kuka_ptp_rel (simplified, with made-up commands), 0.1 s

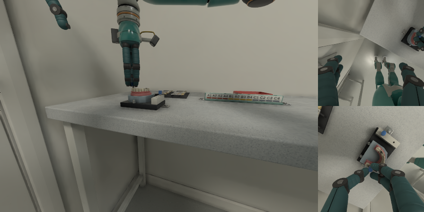R joints 125 34 -72 78 99 -96 -118, 524 38 73, 0 1 -100, -98 -19 0, 1, tips 0 -13 145, 12 7 146, -12 4 145. L joints 162 -17 111 106 61 100 -146, 452 231 193, 0 0 -100, 0 -100 0, 126, tips 0 75 145, 12 -74 147, -12 -74 147. Torso joints 367. Base. Camera 186 -10 79, 96 -10 -24, -11 -99 0

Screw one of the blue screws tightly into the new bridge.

R: PTP_REL {A1 0.05, A2 -0.17, A3 -0.10, A4 -0.58, A5 0.03, A6 0.03, A7 12.33}
R: GRIP(0.0)
R: SET_thumb({thumb_x 0.0, thumb_y 1.0, thumb_z -1.0})
R: SET_index({index_x 0.0, index_y -1.9, index_z -0.8})
R: SET_middle({middle_x 0.0, middle_y -1.2, middle_z -0.8})
